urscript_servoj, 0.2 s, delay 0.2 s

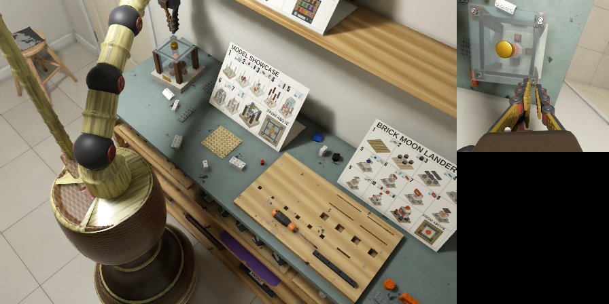R joints -40 53 8 39 0 79 -166, 656 528 212, 0 0 -100, -44 90 0, 8. Torso joints 212. Base. Camera -55 -830 1298, 35 47 -81, 79 -61 -1
servoj([-0.6996, 0.9287, 0.1350, 0.6874, 0.0033, 1.3799, -2.8945])
rq_move(240)
set_torso([0.212])
set_base([0.000, 0.000, 0.0000])

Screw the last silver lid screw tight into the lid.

servoj([-0.7001, 0.9344, 0.1435, 0.6916, 0.0034, 1.3633, -2.9028])
rq_move(255)
